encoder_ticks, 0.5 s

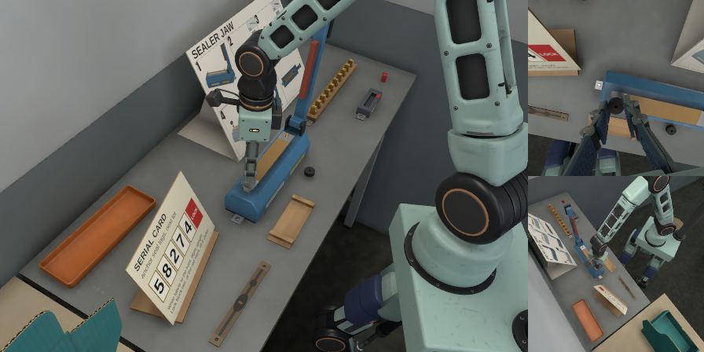R joints 50 27 20 119 -15 37 -24, 378 -233 127, 0 0 -100, 6 -100 0, 24. Torso joints 385. Base. Camera 359 462 841, -1 -69 -72, -99 -7 8
2621,2351,2272,3397,1880,2470,1771,24,385,0,0,2048

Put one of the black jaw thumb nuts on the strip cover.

2602,2351,2248,3397,1895,2464,1843,15,385,0,0,2048
